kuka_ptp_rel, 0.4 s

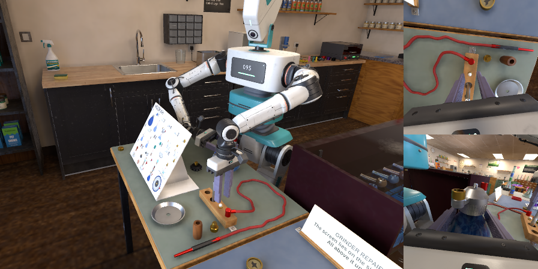R joints 58 36 -106 94 -5 38 -129, 301 75 101, -26 96 -14, 97 26 0, 85. L joints 97 32 -124 65 -70 66 -63, 577 283 89, 0 1 -100, 100 0 0, 36. Torso joints 380. Base. Camera 1171 797 687, -62 -66 -42, -74 67 3

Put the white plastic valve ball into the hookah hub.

R: PTP_REL {A1 -0.23, A2 -0.12, A3 0.03, A4 -0.33, A5 -0.01, A6 0.16, A7 -0.19}
R: GRIP(80.9)
L: PTP_REL {A1 -2.68, A2 -1.97, A3 -2.31, A4 -1.27, A5 1.06, A6 -3.95, A7 0.48}
SET_torso({t1 1.9})
